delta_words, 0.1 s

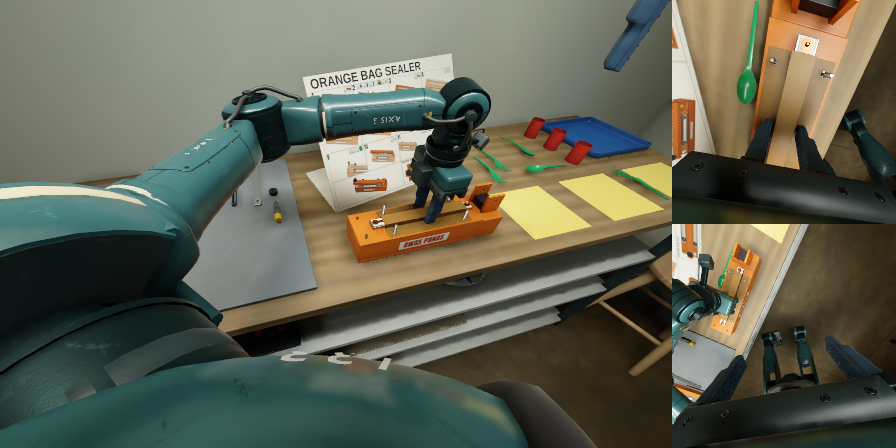R 270 47 198, 0 100 0, 82 0 -57, 110. L 182 354 382, 0 100 0, 26 0 -96, 33. Base. Head 34 46. Camera 432, 0 72 70, 100 0 0

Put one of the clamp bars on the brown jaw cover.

R right 0 L left 10 up 31 away 2 ccw 4 B500500500
